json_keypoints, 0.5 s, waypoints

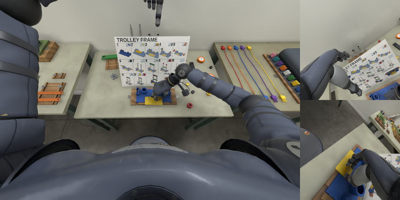R 416 -60 44, 0 -1 -100, -22 98 -1, 18, tips 15 31 123, 24 64 125, 6 63 124, -10 40 61, -21 40 55. L 556 -27 424, 0 0 -100, -100 0 0, 96, tips 15 12 123, 21 -106 124, 4 -106 125, -13 -107 122, -28 -104 102. Base. Head 0 63. Camera 113 -1 613, 45 0 -89, 0 -100 0
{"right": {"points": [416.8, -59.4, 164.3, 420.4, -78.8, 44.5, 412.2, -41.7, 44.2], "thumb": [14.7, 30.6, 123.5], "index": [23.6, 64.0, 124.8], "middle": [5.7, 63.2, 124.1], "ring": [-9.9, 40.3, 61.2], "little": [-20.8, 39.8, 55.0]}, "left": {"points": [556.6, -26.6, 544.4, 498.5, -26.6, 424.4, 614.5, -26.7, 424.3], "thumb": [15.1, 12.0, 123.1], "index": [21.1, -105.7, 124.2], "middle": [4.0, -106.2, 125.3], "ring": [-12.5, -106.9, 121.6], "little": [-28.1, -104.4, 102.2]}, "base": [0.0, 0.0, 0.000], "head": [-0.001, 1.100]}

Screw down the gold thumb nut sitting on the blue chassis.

{"right": {"points": [416.4, -60.0, 163.6, 407.5, -68.8, 43.7, 424.0, -52.5, 43.5], "thumb": [18.2, 49.4, 117.8], "index": [21.5, 52.0, 121.7], "middle": [5.3, 53.9, 121.4], "ring": [-9.8, 41.3, 57.6], "little": [-21.2, 41.3, 51.8]}, "left": {"points": [556.5, -26.5, 544.3, 498.7, -26.5, 424.2, 614.7, -26.4, 424.4]}, "base": [-0.1, 0.0, 0.000]}
